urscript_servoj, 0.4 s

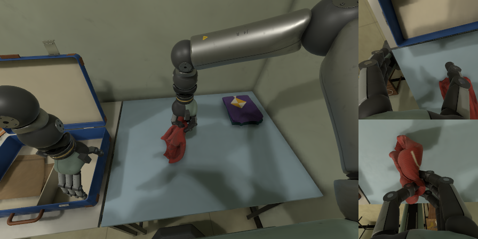R joints 113 18 -117 100 -68 18 -103, 521 -75 939, 0 -1 -100, 5 -100 1, 1, tips 0 -5 141, 23 4 144, 0 14 147, -23 1 142. L joints 120 59 -121 138 -75 6 -31, 369 266 931, 0 0 -100, 95 -30 0, 122, tips 0 71 145, 23 -69 147, 0 -69 147, -23 -69 147. Torso joints 707. Base. Head -7 49. Camera 132 -8 1431, 65 -8 -75, -12 -99 0
servoj([1.9694, 0.3079, -2.0377, 1.7387, -1.1825, 0.3180, -1.7899]) # right
rq_move(254) # right
set_thumb([0.000, -0.005, 0.141]) # right
set_index([0.023, 0.004, 0.144]) # right
set_middle([0.000, 0.014, 0.147]) # right
set_ring([-0.023, 0.001, 0.142]) # right
servoj([2.0876, 1.0216, -2.1094, 2.4163, -1.3177, 0.1037, -0.5420]) # left
rq_move(7) # left
set_thumb([0.000, 0.071, 0.145]) # left
set_index([0.023, -0.069, 0.147]) # left
set_middle([0.000, -0.069, 0.147]) # left
set_ring([-0.023, -0.069, 0.147]) # left
set_torso([0.707])
set_base([0.000, 0.000, 0.0000])
set_head([-0.1201, 0.8508])

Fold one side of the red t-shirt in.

servoj([2.0180, 0.3329, -2.0113, 1.7462, -1.2270, 0.3660, -1.7633]) # right
rq_move(255) # right
set_thumb([0.000, 0.009, 0.133]) # right
set_index([0.023, -0.001, 0.141]) # right
set_middle([0.000, -0.002, 0.141]) # right
set_ring([-0.023, 0.000, 0.141]) # right
set_index([0.023, -0.068, 0.147]) # left
set_ring([-0.023, -0.068, 0.147]) # left
set_base([0.000, 0.000, -0.0001])
set_head([-0.1187, 0.8494])
